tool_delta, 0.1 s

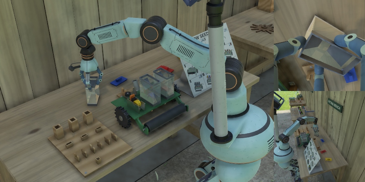R -270 944 1528, -1 100 0, 7 0 100, 53, tips 0 -32 147, 31 18 147, -30 17 146. Base. Camera 1054, -2 55 84, 100 4 0

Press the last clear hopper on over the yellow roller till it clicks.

R500500500500500500482t500530485i462479477m538479477
